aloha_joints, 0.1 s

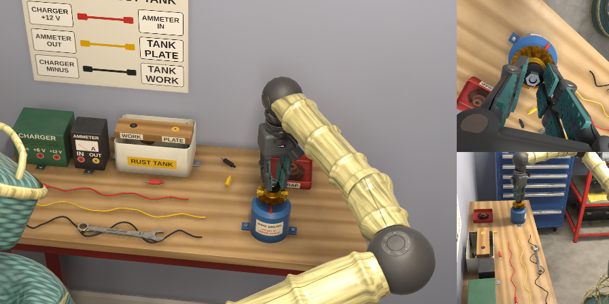R joints 135 61 56 105 -69 -90 -168, 682 -390 950, 1 1 -100, -45 89 0, 24. Torso joints 432. Camera -654 -541 2111, 76 15 -63, 22 -98 3
[2.351, 1.064, 0.975, 1.839, -1.203, -1.577, -2.940, 0.21, 0.432]

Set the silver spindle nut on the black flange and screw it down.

[2.351, 1.063, 0.974, 1.839, -1.202, -1.576, -2.935, 0.00, 0.432]
